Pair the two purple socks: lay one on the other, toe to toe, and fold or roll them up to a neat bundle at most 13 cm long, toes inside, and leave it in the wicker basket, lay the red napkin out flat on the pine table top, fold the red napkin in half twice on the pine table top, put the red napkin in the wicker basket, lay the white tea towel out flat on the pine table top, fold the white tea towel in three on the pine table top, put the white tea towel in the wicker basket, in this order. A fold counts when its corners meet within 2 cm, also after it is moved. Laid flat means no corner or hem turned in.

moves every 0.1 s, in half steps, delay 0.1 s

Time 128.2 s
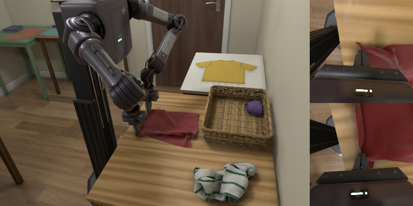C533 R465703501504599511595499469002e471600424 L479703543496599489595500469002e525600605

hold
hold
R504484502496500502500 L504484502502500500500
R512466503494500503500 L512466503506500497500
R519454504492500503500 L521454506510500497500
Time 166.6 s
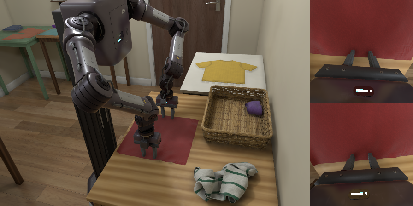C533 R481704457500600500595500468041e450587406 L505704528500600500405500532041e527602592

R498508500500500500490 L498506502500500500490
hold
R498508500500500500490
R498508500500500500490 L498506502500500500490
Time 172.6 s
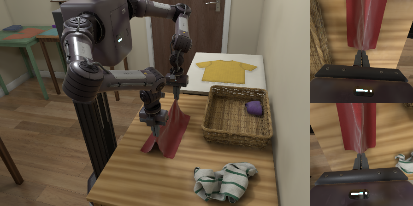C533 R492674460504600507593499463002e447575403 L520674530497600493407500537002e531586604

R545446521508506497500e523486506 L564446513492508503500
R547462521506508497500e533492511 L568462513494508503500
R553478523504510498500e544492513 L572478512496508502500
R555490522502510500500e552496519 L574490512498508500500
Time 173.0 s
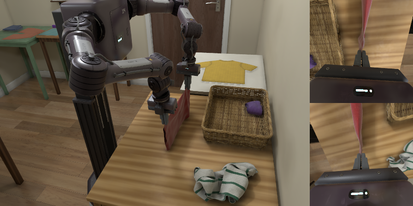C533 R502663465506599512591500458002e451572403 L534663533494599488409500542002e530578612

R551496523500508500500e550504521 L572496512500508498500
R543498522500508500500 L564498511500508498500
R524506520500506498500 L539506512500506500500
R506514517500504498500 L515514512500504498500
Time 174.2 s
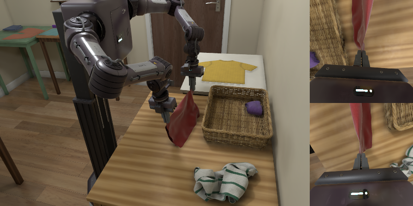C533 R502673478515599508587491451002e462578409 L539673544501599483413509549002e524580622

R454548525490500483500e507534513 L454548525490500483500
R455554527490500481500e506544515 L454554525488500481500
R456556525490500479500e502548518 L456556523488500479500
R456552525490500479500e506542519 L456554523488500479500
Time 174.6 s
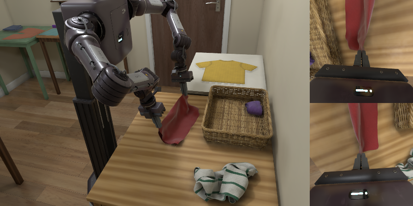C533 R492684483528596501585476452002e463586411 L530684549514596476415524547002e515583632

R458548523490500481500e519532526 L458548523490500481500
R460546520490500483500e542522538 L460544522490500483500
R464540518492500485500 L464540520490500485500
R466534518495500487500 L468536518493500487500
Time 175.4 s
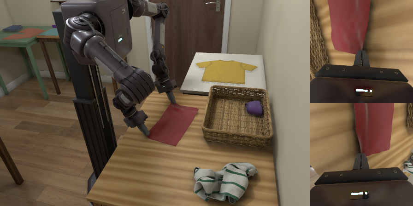C533 R478701492548587490577453457002e479598431 L515701558533588465423546544002e503590640

R494504503e507506513
Re500502502 L498500500500500498500
hold
hold
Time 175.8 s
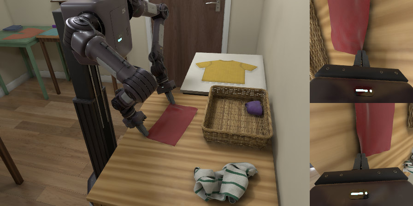C533 R477702492549587489576452457002e481600434 L514702558535587465424548543002e503591640

hold
L498498498
R498500498 L498498496
R500500496 L497498494
hold
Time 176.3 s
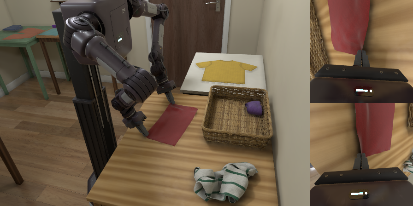C533 R477702492549587489576452457002e481600434 L514702558535587465424548543002e503591640

hold
hold
R498500500500500500520 L498498498500500500520
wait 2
L498500500
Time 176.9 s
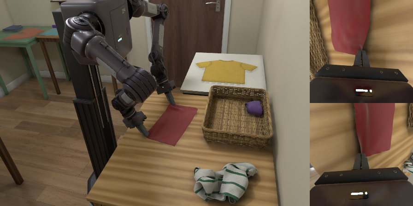C533 R477702492548587489576452457002e481599434 L514702557534587465423548543002e503591640

hold
hold
hold
hold
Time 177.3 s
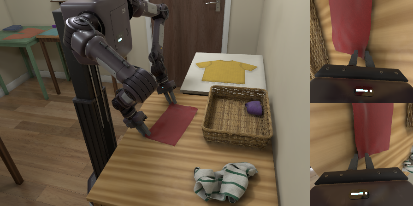C533 R478702491549586488576451457021e481599434 L515702557535587465424548543021e503591640

R488502503 L488502503
R481500508 L481500508
R471498513 L471496513
R468490518 L468488518
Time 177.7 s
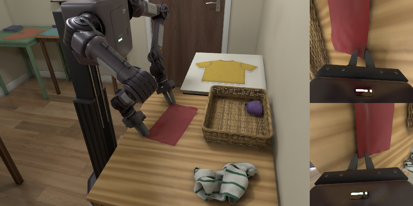C533 R476702492549587489576451457022e481600434 L512702558535587465424548543022e502591640

R473480513502500504508 L475480513502500504508
R487474505505500510500 L487472505505500510500
R504470496510500515523 L503468492508500515523
R521466488512500521500e424478414 L522466482510500521500e522474496
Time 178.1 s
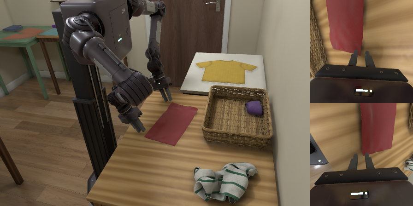C533 R471697495544589491579457456022e478601431 L508697561530589467421543544025e500587643

R534466482515500525540e405486416 L534466476513500525530e544478477
R541466473517500526500e419486438 L540464476517500528500e562484459
R543462471515500529528e458476462 L544462477519500530518e571494446
R543462471515500529500e488466477 L544462479519500528500e566494441
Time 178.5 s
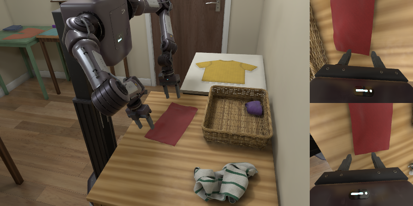C533 R480689491526596502585478452069e460597415 L516689555512596476415523548069e508583639

R540466476513500527506 L540464480517500528506
R528474483510500521500 L531472485512500521500
R515482490507500513500 L517482488507500513500
R504492498 L504492496505500508500
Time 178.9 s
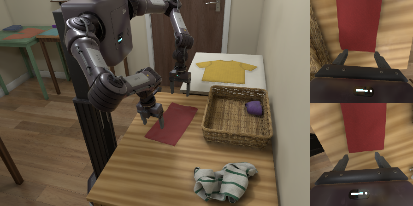C533 R488683486509599511587498451082e459590411 L524683552495599487413502549082e520581628

L500496498
R498498502500500500500
hold
R500500500
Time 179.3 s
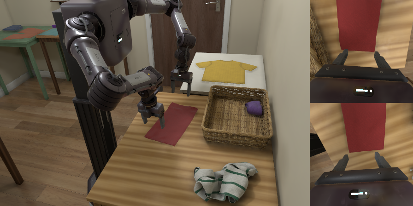C533 R488682486507599512587500451082e459589411 L525682551493599488413500549082e522581626

hold
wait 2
L496500502
hold
hold
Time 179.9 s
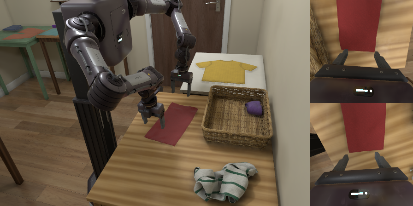C533 R488682486507599512587500451082e459589411 L525682551493599488413500549082e521581626

hold
R510500503500490500500 L490498499500488500500
R523502506500478500500 L479500496500478500500
R529502507500468500500 L473502493500470500500
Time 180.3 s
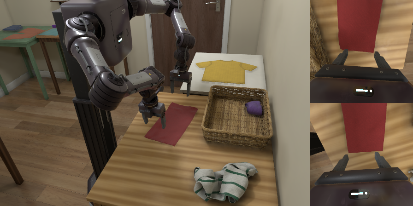C533 R490682486506599513590500456082e460589411 L523682551493599488410499544082e521581626

R533502507500464500500 L469502493500464500500
R535502508500462500500 L467502493500462500500
R535502508500462498500 L467504493500462500500
R535502508500462498500 L467502491500462500500
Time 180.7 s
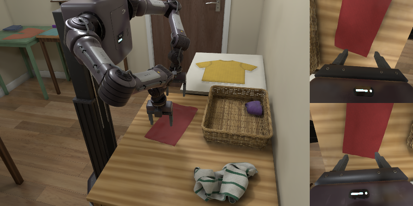C533 R498683488503599514598500482082e466589414 L517683550497599487402499518082e520584627

R535502508500462500500e539488524 L467502491500462500500
R537502508500462500500 L469502491500462498500
R537502508500462500500 L469502493500462500500e503510490
R535502508500464500500 L467502493500462500500
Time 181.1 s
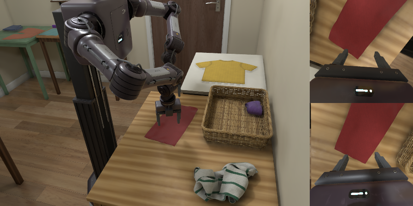C533 R506684489499599514599500512082e474587419 L510684548501599486401500488082e519587627

R533502509500464498500 L467504491500462500500
R532502513500462498500 L468504487500464500500
R528504517500462500500 L472504483500464500500
R523506526500464500500 L477506474500464500500
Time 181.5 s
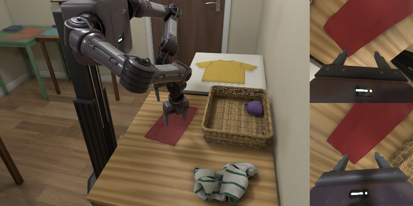C533 R514685492495599513592499540082e481585425 L504685545505599487408500461082e520591624

R518508532500464498500 L480508466502462500500
R514508537500464498500 L484508461502462500500
R512508539500462500500 L484508460500462500500e516530440
R510508541498462500500 L483508458500462500500
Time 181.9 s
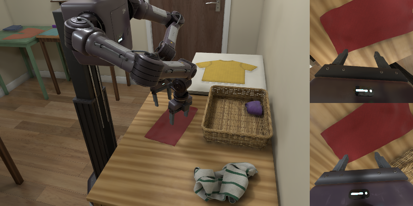C533 R518687500492599511577499564082e488586434 L500687538509599490423500436082e522598614

R511508543500464498500 L485508457500462500500
R510508541500464498500 L486508459500464500500
R508508535500468500500 L486508463500466500500
R505506528500476500500 L489506473500474500500
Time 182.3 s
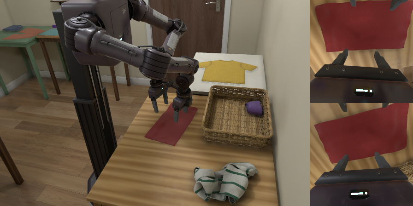C533 R521689509489599507556500583082e494586446 L497689529511599493444500417082e524605600

R504504518500484500500 L490504483500484500500
hold
R498498500 L498498496
L498498498500500500500
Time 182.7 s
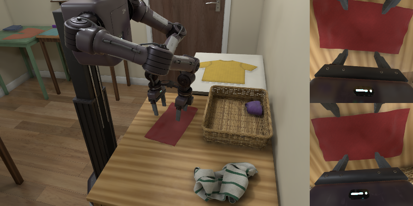C533 R522690512488599506547500588082e497586452 L496690526511599494453500412082e523609594

hold
R498502500 L500502500
R500518498 L502518500
R502538498 L502538500
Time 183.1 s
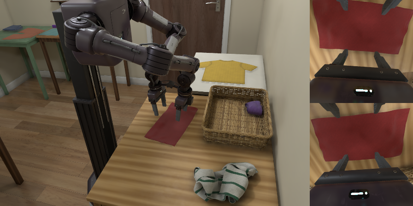C533 R522690512488599506548500588082e497586452 L496690526511599494453500412082e523609594

R506548497 L504548498
R506550497 L504550500500502500500e494504505
R502542496 L502542500e498502502
R498530498 L500532498e498504500
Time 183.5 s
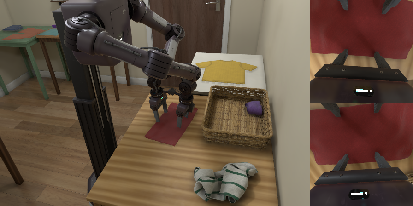C533 R523701511488599506547500588082e496591456 L497701526511599494452500412082e521611595

R498518498 L498520498
R498510498 L498510500
R498510498
R498510498500502500490 L498508500500500500490
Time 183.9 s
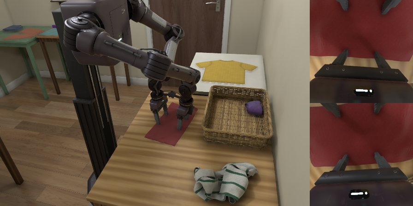C533 R523704511488599506548500588082e496593457 L497704525512599494452500412082e520611595

R498510498500502500490 L498508500500500500490
R498510498502500500490 L498508500500500500490
hold
hold
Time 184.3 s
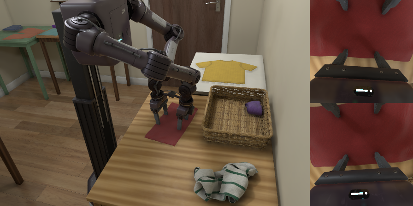C533 R523704511489599506548500588078e496593457 L497704525512599494452500412081e521611595

R496510500500500500490 L498508500500500500490
R496510500500500500490 L498508502500500502490
R496510498502500500490 L498508502500500502490
R496510498502500500490 L498508502500498500490
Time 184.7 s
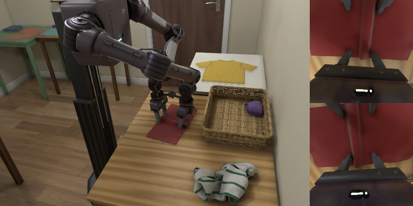C533 R524704511489599506548500588056e496593458 L497704525511599494452500412056e521611595

R496510498500500500490 L498508500500498500490
R496510498500500502490 L498508500500500500490
R496510498502500502490 L498508502500500500490
R496510498502500500490 L498508502500500500490
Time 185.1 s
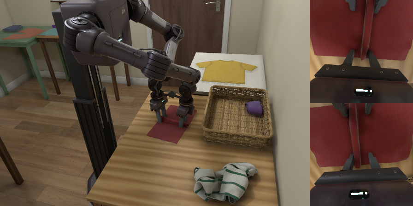C533 R524704511489599506548500588037e496593458 L497704525511599494452500412037e520612595

R496510498500500500490 L498508502500500500490
R496510498500500500490 L498508502500500500490
R496510500500500500490 L498508502500500500490
R496510498500500500490 L498508502500500500490
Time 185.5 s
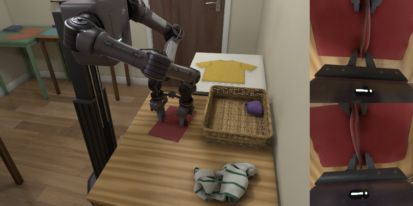C533 R524704511489599506548500588018e496593457 L497704525511599493452500412018e520611595

R496510498500500502492 L498508502500500500492
R496510498500502502492 L498508502500500500493
hold
hold
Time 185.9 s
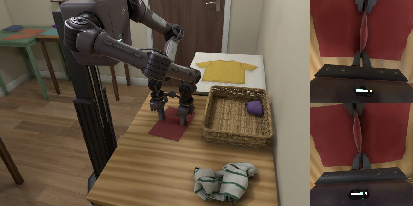C533 R524704511489599506548500588008e496593458 L498704525512599493452500412007e520611595

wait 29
R496506498 L496504502
R496496498e502492500 L496496502
R496486498 L496484502502500500495
R496474500500500500495 L498472500
R496468500 L496468500500500500500
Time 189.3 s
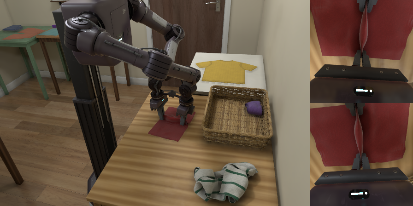C533 R523703511488599506548500588006e496592457 L498703525511599494452500412005e521611595

R498468498 L498470500
R498476498 L498476500
R498482500 L498482498
R498490500 L498490498
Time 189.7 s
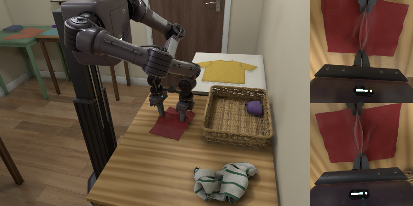C533 R523696511488599506548500588003e496589454 L497696525511599494452500412003e521610596

hold
hold
R498476500 L498476500
R498448500 L498450500e517480490
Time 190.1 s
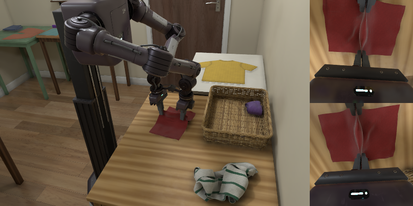C533 R523695511488599506548500588003e497588454 L497695525511599494452500412003e521610595

R498430498 L498432500e532460477
R498426498 L500426500500502500500e533452474
R501430494500506500500 L506430499500508500500e535446484
R505442489500514500500 L512442503502514500500e533440492
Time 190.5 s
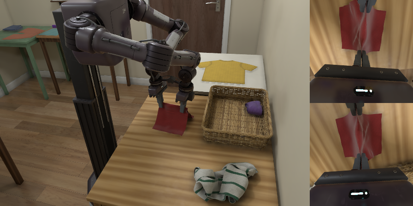C533 R523681511489599506548500588003e497581450 L498681525511599493452499413003e527603592

R508460485500524500500 L523460506502524500500e527438507
R512478483500532500500 L531476507502532500500e521442524
R514488478500536500500 L537486506500536500500e515440531
R514490478500538500500 L541490506500538500500e510448535
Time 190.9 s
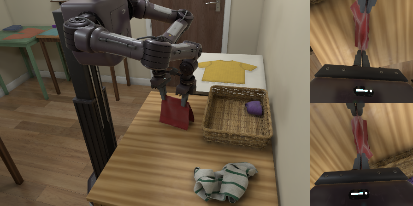C533 R526672508490599508563500578003e496577445 L503672527510599492437500422003e533590593

R512492481500538500500 L543492505500538500500e502464538
R512492483500538500500 L541494506500538500500
R510492483500538500500 L541492504500538500500
R510494483500538500500 L544492501500538500500
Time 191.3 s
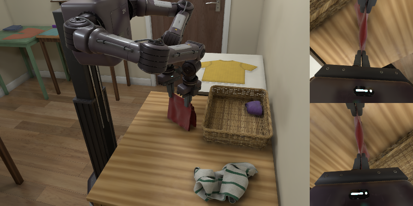C533 R529670504492599511582500557003e493578440 L512670528507599490418500443003e534581600

R508494485500538500500 L544494501500538500500
R508494485500538500500 L546494499500538500500
R509492487500538498500 L546492497500538498500
R507494487500538498500 L544492497500540498500
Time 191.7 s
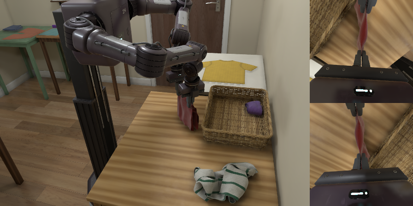C533 R532669500496599513595500530003e491579436 L523669528504599488405500469003e533577605

R507494489500538500500e495500492 L544494495500540500500
R507494491500538500500 L546494493500538500500
R507494493500538500500 L546494493500538500500
R508494495500538500500 L545494491500538498500
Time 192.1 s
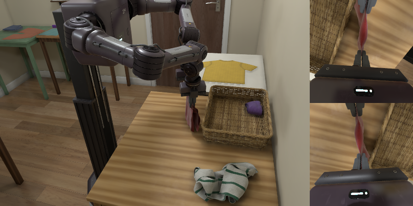C533 R534668498500599513600500501003e489580434 L533668527500599487400500498003e533574606

R510494495500536500500 L545494489500536498500
R512496495500530500500 L541496490500532500500
R508506497500522500500 L527506493500522500500
R498516500500512498500 L510516497500512498500
